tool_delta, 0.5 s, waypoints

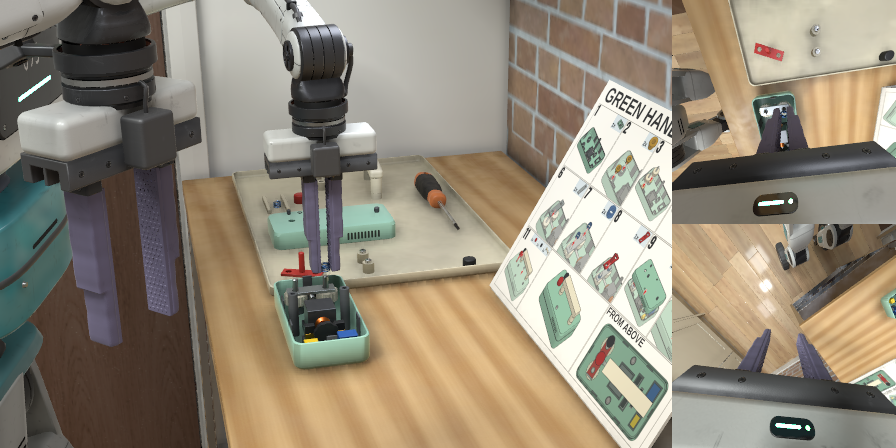R -163 338 711, 0 100 0, 57 0 82, 49. L -32 505 1194, 0 100 0, 98 0 19, 12. Base. Camera 574, -1 36 93, 100 3 0

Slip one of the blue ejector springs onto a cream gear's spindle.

R500500500500500499500 L500500504500500500488 B500500500
